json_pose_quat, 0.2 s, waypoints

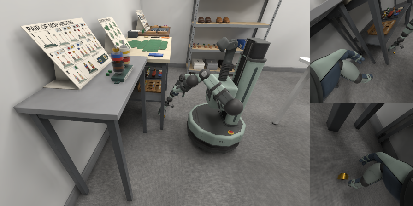R 538 -229 62, 1 0 -100, 86 52 0, 62, tips 12 2 105, 20 77 106, 5 76 105, -8 34 56. L 406 260 636, -15 -30 -94, -91 42 1, 44, tips 13 -11 104, 20 -68 106, 5 -68 105, -8 -34 55. Base. Camera 477 1101 1150, 9 -81 -57, -99 -11 0
{"right": {"position": [0.538, -0.229, 0.062], "rotation": [0.003, 0.491, 0.871, 0.001], "gripper": 0.062, "thumb": [0.012, 0.002, 0.105], "index": [0.020, 0.077, 0.106], "middle": [0.005, 0.076, 0.105], "ring": [-0.008, 0.034, 0.056]}, "left": {"position": [0.406, 0.260, 0.636], "rotation": [0.146, 0.529, -0.831, 0.090], "gripper": 0.044, "thumb": [0.013, -0.011, 0.104], "index": [0.020, -0.068, 0.106], "middle": [0.005, -0.068, 0.105], "ring": [-0.008, -0.034, 0.055]}, "base": [0.000, 0.000, 0.000]}

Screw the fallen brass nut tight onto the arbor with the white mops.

{"right": {"position": [0.538, -0.229, 0.061], "rotation": [0.002, 0.486, 0.874, 0.000], "thumb": [0.013, 0.002, 0.105], "ring": [-0.009, 0.034, 0.055]}, "left": {"thumb": [0.013, -0.010, 0.105], "middle": [0.005, -0.069, 0.105]}}
